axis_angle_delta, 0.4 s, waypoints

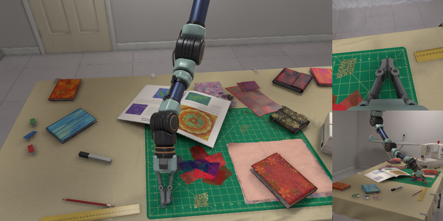R 650 -225 21, 69 -5 -73, -7 -100 0, 1. Camera 1079 -250 750, -76 5 -65, 8 100 -1

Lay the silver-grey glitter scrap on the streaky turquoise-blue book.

position: -2.2 -1.8 5.1; rotation: 0.01 0.13 -0.99 3.7; gripper: 0.0
